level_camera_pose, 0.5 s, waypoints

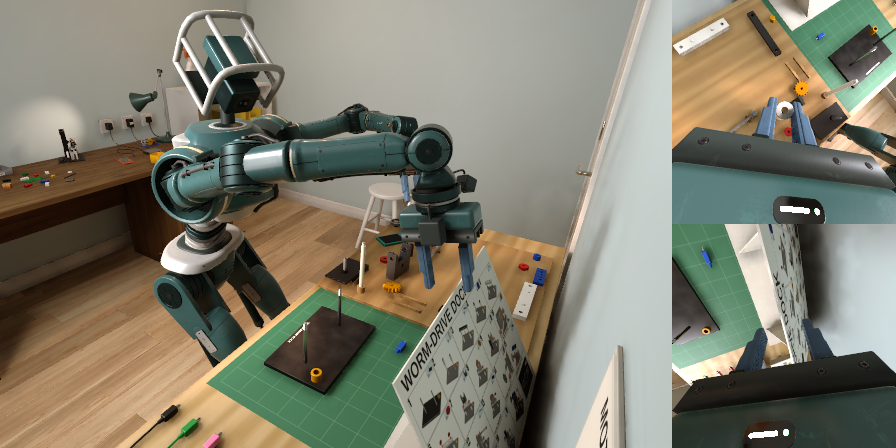R 183 343 535, 23 96 -14, 82 -27 -51, 50. L 221 404 1044, 10 79 -60, -99 0 -15, 20. Base. Camera 637, 1 42 91, 100 -3 0
R546586384523596486582473449050 L555601511510579440401500485020 B500500500

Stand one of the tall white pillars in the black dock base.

L527600469510579439401500485000
